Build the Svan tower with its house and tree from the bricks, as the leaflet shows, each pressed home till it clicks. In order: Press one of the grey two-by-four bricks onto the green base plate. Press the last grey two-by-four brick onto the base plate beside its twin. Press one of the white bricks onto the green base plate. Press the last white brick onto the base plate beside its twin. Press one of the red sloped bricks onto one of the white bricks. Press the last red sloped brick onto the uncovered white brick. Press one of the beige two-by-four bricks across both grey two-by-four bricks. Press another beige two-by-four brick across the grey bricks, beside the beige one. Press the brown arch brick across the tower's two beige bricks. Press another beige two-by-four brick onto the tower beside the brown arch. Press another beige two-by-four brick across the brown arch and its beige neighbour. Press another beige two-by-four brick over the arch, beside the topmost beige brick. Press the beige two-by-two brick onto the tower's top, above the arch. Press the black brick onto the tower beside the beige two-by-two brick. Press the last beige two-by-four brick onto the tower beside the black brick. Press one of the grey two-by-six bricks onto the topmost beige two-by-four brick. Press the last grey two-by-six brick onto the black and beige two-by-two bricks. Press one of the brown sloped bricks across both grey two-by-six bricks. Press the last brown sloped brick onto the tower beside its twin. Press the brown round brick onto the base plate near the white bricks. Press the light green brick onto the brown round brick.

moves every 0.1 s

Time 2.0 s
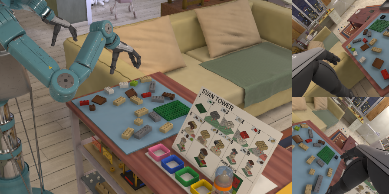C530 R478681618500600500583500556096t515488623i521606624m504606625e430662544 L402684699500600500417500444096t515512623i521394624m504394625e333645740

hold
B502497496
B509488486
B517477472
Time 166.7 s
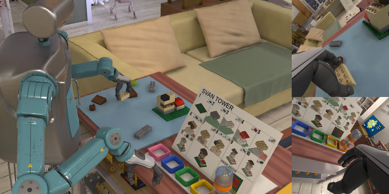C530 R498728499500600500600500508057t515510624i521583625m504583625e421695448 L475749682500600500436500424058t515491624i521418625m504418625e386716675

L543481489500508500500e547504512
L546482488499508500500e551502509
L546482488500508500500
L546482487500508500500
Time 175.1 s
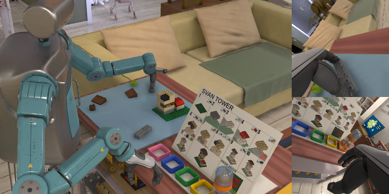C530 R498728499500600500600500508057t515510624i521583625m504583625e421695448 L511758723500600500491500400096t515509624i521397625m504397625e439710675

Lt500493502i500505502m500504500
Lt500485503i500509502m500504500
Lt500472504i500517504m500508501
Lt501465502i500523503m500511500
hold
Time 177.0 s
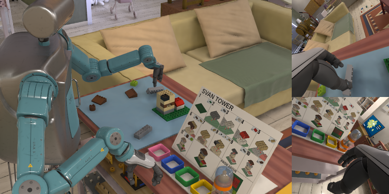C530 R498728499500600500600500508057t515510624i521583625m504583625e421695448 L516739698500600500454500411047t517476627i521419628m504409625e434712675

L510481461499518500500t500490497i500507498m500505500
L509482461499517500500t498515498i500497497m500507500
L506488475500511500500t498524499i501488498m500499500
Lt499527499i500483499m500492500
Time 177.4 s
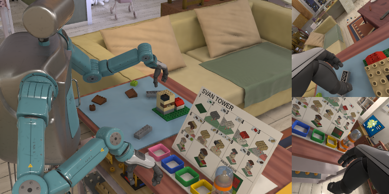C530 R498728499500600500600500508057t515510624i521583625m504583625e421695448 L519733685500600500438500422059t515488625i521416626m504413625e436712674

Lt500517499i500487500
L500500500500500500500m500494500
Lt500504500
Lt500501500m500500499
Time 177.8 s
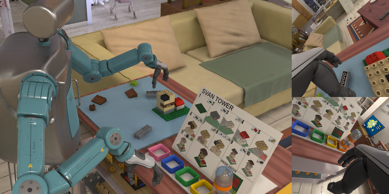C530 R498728499500600500600500508057t515510624i521583625m504583625e421695448 L519733685500600501437500422080t515501624i521406626m504406625e436712674

L500501501501501501500t500505500i500495500m500495500
L499502503503504502500t500510499i500490499m500489500
L499502504505507503500t500511499i500491499m500489501
L498503505507510504500i500494499m500493500
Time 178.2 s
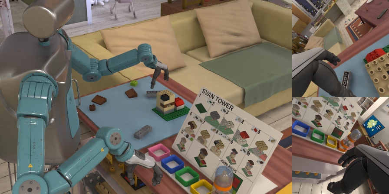C530 R498728499500600500600500508057t515510624i521583625m504583625e421695448 L519734687497600506432502427096t515511623i521395625m504395626e436712675

L497504506509512505500
L497505507510513505500
L497506507511514506500
L497505507511514506500
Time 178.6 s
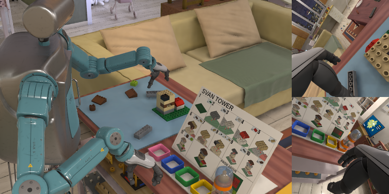C530 R498728499500600500600500508057t515510624i521583625m504583625e421695448 L517736690492597523419506442096t515512623i521396625m504394625e433710679

L497505507511514506500
L496505507510514506500
L496505507510514506500
L496506507511515506500
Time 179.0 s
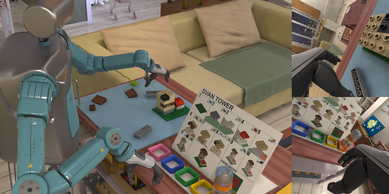C530 R498728499500600500600500508057t515510624i521583625m504583625e421695448 L516738694490591539408507461096t515512623i521396625m504394625e429708683

L497510506511515506500
L497516505511514506500
L498520504510513506500
L498519504509511505500
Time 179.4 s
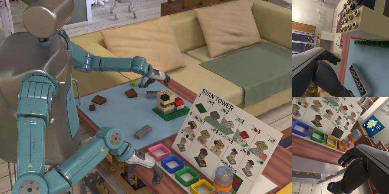C530 R498728499500600500600500508057t515510624i521583625m504583625e421695448 L515744697492583555402503481096t515512623i521396625m504394625e425706686

L498515503507509504500
L499511502505507503500
L499506501503504502500
hold
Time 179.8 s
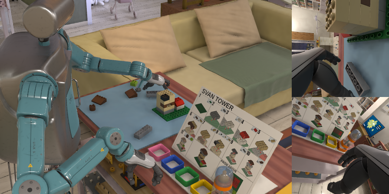C530 R498728499500600500600500508057t515510624i521583625m504583625e421695448 L514748698494579561401500490096t515512623i521396625m504394625e424706687

L500500500
hold
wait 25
L500506501500501500500
L500512503
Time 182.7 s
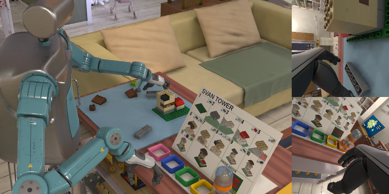C530 R498728499500600500600500508057t515510624i521583625m504583625e421695448 L515750698494579561400500490096t515512623i521396625m504394625e424706687

L499517504
L499519504
L499518503
L500513502
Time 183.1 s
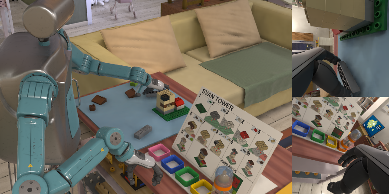C530 R498728499500600500600500508057t515510624i521583625m504583625e421695448 L514757700494579561400500490096t515512623i521396625m504394625e423708685

L500507501
hold
hold
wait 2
Lt500490502i500505501m500505500
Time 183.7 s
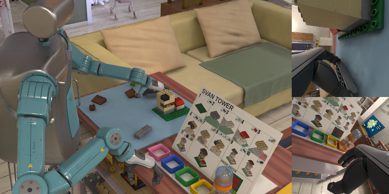C530 R498728499500600500600500508057t515510624i521583625m504583625e421695448 L514758700494579561400500491096t515512623i521396625m504394625e423709685

Li500505501m500511500
Lt500494501i500501500m500505500
Lt500487503i500504502m500500501
Lt501473504i500512503m500501501
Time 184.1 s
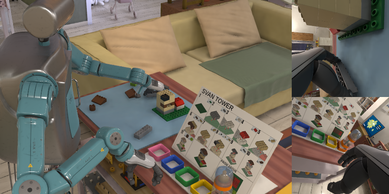C530 R498728499500600500600500508057t515510624i521583625m504583625e421695448 L514758700494579561400500491093t515507624i521398626m504399626e423708685

Lt501463502i499520503m500507501
Lt501467501i499523503m500510500
Li499524504m500512501
Li499522503m501511500
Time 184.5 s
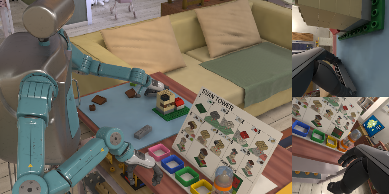C530 R498728499500600500600500508057t515510624i521583625m504583625e421695448 L514758700494579561400500491090t515504625i522400626m503399626e423708685

Lt502468501m501510500
hold
hold
L500493500499500500500
